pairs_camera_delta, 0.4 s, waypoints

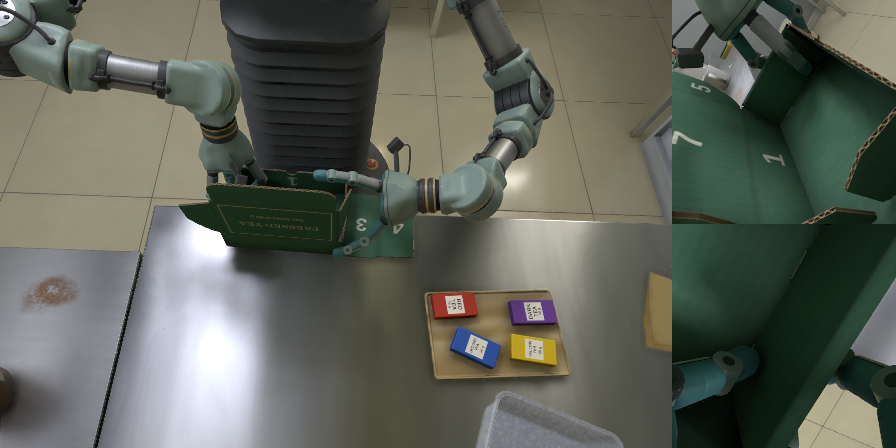R -193 -59 880, 0 63 77, -100 -5 5, 28, tips 0 -26 146, 16 11 144, -17 11 144. L -3 -40 809, -96 5 27, 20 -55 81, 142, tips 0 90 142, 74 -43 144, -79 -45 141. Base. Camera 789, 2 -45 -89

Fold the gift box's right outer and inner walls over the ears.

R: position x=-4 y=-1 z=+0 rotation rx=-0.8 ry=+5.7 rz=-4.9 grip=-19 thumb thumb_x=+0 thumb_y=+14 thumb_z=-5 index index_x=-8 index_y=-9 index_z=-3 middle middle_x=+7 middle_y=-7 middle_z=-3 | L: position x=+0 y=+0 z=+0 rotation rx=+0.0 ry=+0.1 rz=+0.0 thumb thumb_x=+0 thumb_y=+1 thumb_z=+0 index index_x=+0 index_y=+0 index_z=+0 middle middle_x=+0 middle_y=+1 middle_z=+0 | base forward=+0 left=+0 turn_left=+0.0
